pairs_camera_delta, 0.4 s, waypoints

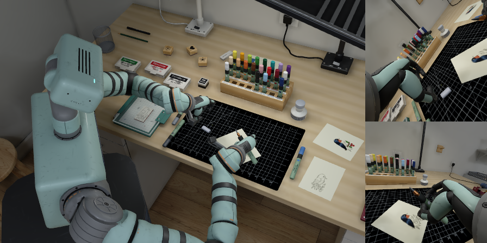R 202 71 1376, 0 2 100, 89 -46 1, 4, tips 14 27 90, 17 50 91, 5 38 53. L 82 -22 1467, 20 56 80, -70 65 -28, 19, tips 13 -17 91, 14 -60 92, 5 -37 62. Camera 1195, -10 -65 -75

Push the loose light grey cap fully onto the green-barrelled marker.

R: position x=+1 y=+2 z=-4 grip=-4 thumb thumb_x=+2 thumb_y=+12 thumb_z=-5 index index_x=+1 index_y=-11 index_z=-6 middle middle_x=+0 middle_y=+0 middle_z=+0 | L: position x=-7 y=+16 z=+27 rotation rx=+4.0 ry=-6.0 rz=-0.4 grip=-5 thumb thumb_x=+0 thumb_y=+0 thumb_z=+0 index index_x=+0 index_y=+1 index_z=-1 middle middle_x=+0 middle_y=+1 middle_z=+0
